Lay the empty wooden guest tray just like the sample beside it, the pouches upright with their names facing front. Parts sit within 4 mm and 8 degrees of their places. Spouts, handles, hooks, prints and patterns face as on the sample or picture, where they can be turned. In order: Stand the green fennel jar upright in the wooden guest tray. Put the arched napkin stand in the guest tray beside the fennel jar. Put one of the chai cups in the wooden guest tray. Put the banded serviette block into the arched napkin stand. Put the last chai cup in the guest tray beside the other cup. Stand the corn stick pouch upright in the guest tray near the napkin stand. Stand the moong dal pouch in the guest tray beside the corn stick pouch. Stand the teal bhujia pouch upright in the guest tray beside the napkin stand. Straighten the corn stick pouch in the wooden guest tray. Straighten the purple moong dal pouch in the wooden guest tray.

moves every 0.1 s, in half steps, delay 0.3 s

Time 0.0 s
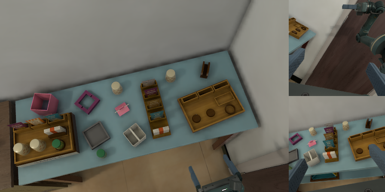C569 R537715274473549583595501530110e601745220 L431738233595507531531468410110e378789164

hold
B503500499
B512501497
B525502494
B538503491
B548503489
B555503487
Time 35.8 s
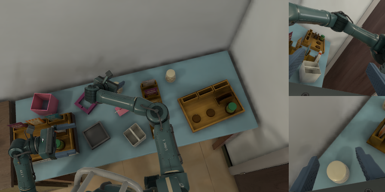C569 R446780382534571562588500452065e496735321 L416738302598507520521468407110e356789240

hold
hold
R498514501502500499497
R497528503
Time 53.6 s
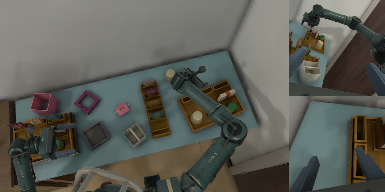C569 R546783382553576538561497421065e563728303 L417738302598507520521468407110e355789240

R425514538499484502500
R451508524499490502500
R475506513501494502500
R491502505
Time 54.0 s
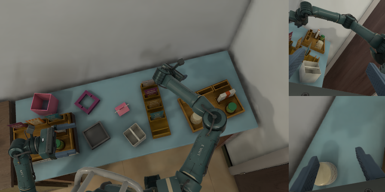C569 R523788394542578546575499433065e548731314 L416738302598507520521468407110e355789240

hold
hold
hold
R499514502501498502497
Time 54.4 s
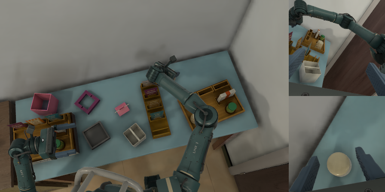C569 R515789398539579547578499437065e543732316 L416738302598507520521468407110e355789240

R497530503501498502496
R499544502
R500548500502500499497
R500540500
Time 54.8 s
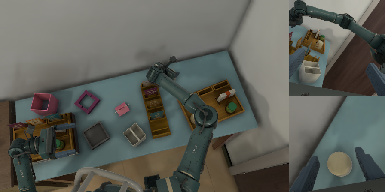C569 R515791398538579548578500438061e543733316 L416738302598507520521468407110e355789240

R500528500500500500497
R498514501
hold
hold
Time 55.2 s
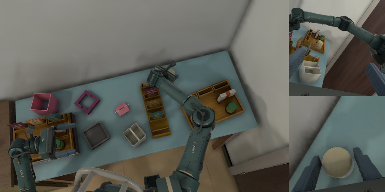C569 R515800398538579549578500438055e541737316 L416738302598507520521468407110e355789240

R502500499500500500497
R502500499500500500496
R500500500500500500497
hold
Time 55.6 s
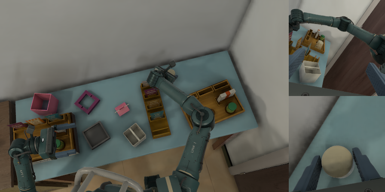C569 R515801398538579548578500438053e541738317 L416738302598507520521468407110e355789240

R500500500500500500497
hold
R500500500500500500496
R500500500500500500508
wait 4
R500488500
R501474498500498500500e510480497
R509450493500492500500
R517434485500482500500
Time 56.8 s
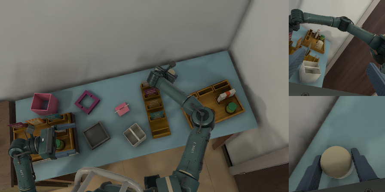C569 R515801398538579548578500438050e541738316 L416738302598507520521468407110e355789240

R533438468500462500500
R547456452498446501500
R553474444498438501500
R552484442500436500500
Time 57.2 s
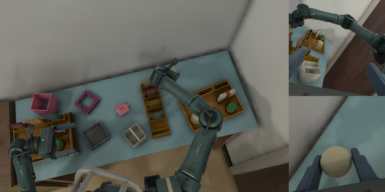C569 R517790396533579552585500447050e547732314 L416738302598507520521468407110e355789240

R552490440500436500500
R554492439498438501500
R552492440498438501500
R552492440500438500500
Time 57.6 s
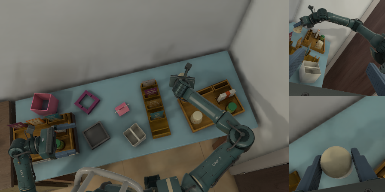C569 R529784383507579561599500490050e570729296 L416738302598507520521468407110e355789240

R550490440500440500500
R551492438500440500500
R552492435500438500500
R554492433500436500500
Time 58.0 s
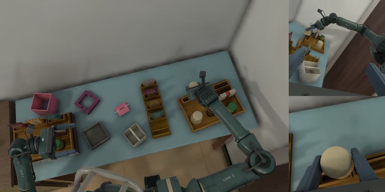C569 R540783370479579557594500535050e584729274 L416738302598507520521468407110e355789240

R553498431500434500500e505506467
R552508433500436500500e501508481
R543532444498448501500e499506496
R528556461498464501500e496502509
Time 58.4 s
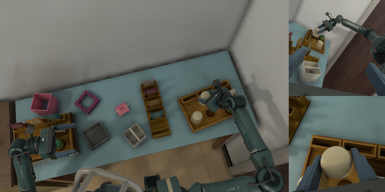C569 R552781356455579542569500573050e588729260 L416738302598507520521468407110e355789240

R515556479499482498500
R506540492
R501520498499498498500
hold
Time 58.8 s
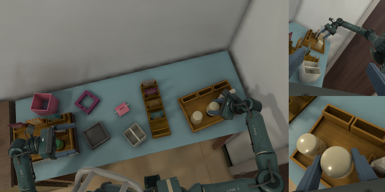C569 R560789345443579525541500591050e588731258 L416738302598507520521468407110e355789240

hold
R496504501501500502500
R494508502
R496514501
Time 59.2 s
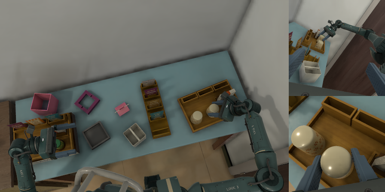C569 R560793345444579524540500592050e588731259 L416738302598507520521468407110e355789240

R498518501
R498516501
R500510500
R500506500
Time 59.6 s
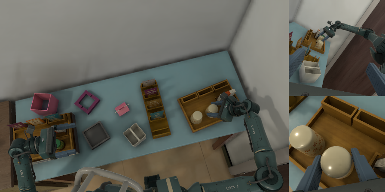C569 R559795345443579525540500592050e588731260 L416738302598507520521468407110e355789240

R500504500
hold
hold
R500502500500500500514
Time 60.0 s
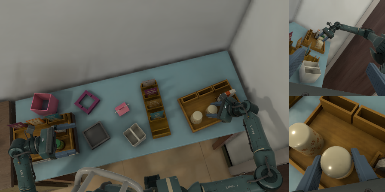C569 R559798345443578525540500592050e588731261 L416738302598507520521468407110e355789240

hold
hold
hold
R500494500
R500480500
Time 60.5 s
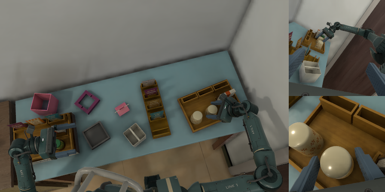C569 R559798346443578525540500592064e588731261 L416738302598507520521468407110e355789240

R493460504500498500500
R479440512500496500500
R451440524500490500469
R416456540500480500500
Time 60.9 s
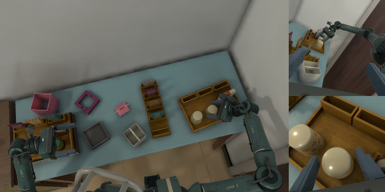C569 R559795346443579525540500592064e588731260 L416738302598507520521468407110e355789240

R394472553500474500500
R387482555500474500500e468490592
R388486554500474500500e458484595 Le501496496
R388486552500472500500e447486598
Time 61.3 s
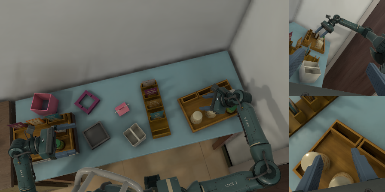C569 R545784352441579518529500596046e587730266 L416738302598507520521468407110e355789240

R388486554500472500500e437490594
R387486555501474502500e427496595
R388486554501474502500e415494590
R388488552500474500500
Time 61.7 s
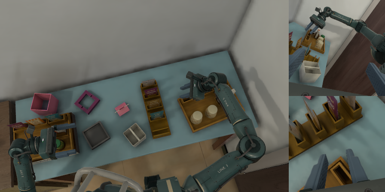C569 R521781364439579505509500600033e577727287 L416739302598507520521468407110e355789239

R396488550502476499500
R408488542502478499500
R430492532500484500500
R454494521500490500500
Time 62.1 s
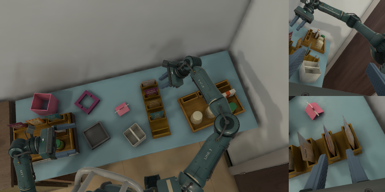C569 R497778375439579493489500599033e559726307 L416738302598507520521468407110e355789240

R477498513500494500500
hold
hold
hold
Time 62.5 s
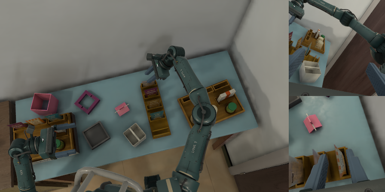C569 R484776381440579486478500598033e540727317 L416738302598507520521468407110e355789240

hold
R496510501502502499497
R494524502502502499496
R496542501
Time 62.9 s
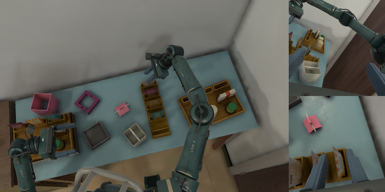C569 R483776382440579486477500597033e538727318 L416738302598507520521468407110e355789240

R498552501
R499552498
R500546500
R500536500500500500497
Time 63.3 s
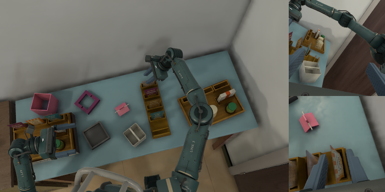C569 R482781382440579487478499598033e538730318 L416738302598507520521468407110e355789240

R498526501
R500512500500500500497
hold
R502500499500500500497
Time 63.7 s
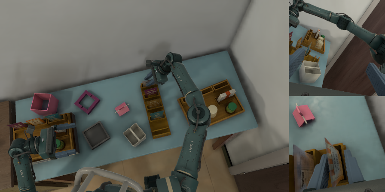C569 R482792382440579487478500598026e537735318 L416738302598507520521468407110e355789240

hold
R500500500500500500497
hold
R500500500500500500497
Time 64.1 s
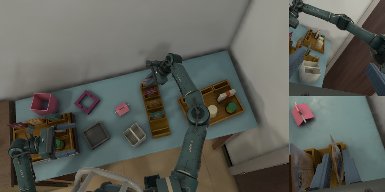C569 R482793382440579487478500598020e536736318 L416738302598507520521468407110e355789240

hold
R500500500500500500497
hold
hold
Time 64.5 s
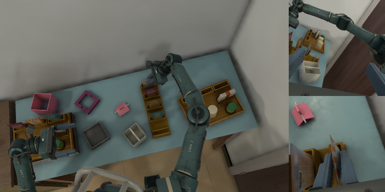C569 R482793382440579487478500598014e536736318 L416738302598507520521468407110e355789240

R500500500500500500496
R500500500500500500509
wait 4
R500488500
R500472500
R501446502
R502426501500504500500
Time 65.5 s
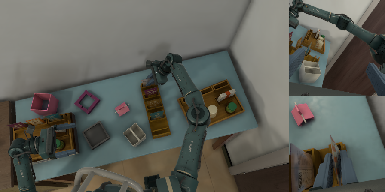C569 R482792382440579487478500598014e536736318 L416738302598507520521468407110e355789240

R519432501500526500500e552454479 Le502500499
R537452500500548500500
R549476499498560501500
R552492500500564500500
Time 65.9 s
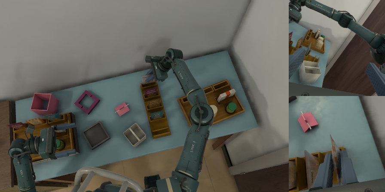C569 R483780382440579489482499598014e538731318 L416738302598507520521468407110e355789240

R554500501500566500500
R556504499500566500500
R556504499500566500500
R556504499500566500500
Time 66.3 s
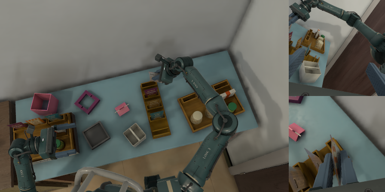C569 R493776382441579517527499596014e557724308 L416738302598507520521468407110e355789240

R558504498498566501500
R559504496498566501500
R561504495500566500500
R561504495500568500500
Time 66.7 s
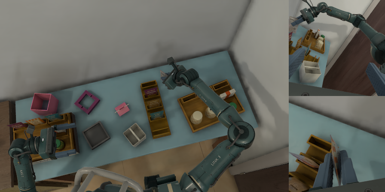C569 R506777382456579543569500572014e569720297 L416738302598507520521468407110e355789240

R563504495500568500500
R563504495500568500500
R564504492500568500500
R564504490499568498500
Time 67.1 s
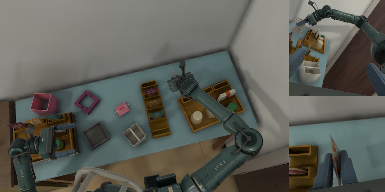C569 R519777381481579558595500531014e573719291 L416738302598507520521468407110e355789240

R561504487499566498500
R561504487499566498500
R562504485499566498500
R560504483498566499500e481492522
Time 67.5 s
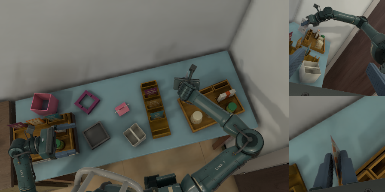C569 R532778379512579560598500481014e574719290 L416738302598507520521468407110e355789240

R560502483498566499500e479488522
R558502484499566498500e475492528
R553504483499562496500
R545504483497554497500
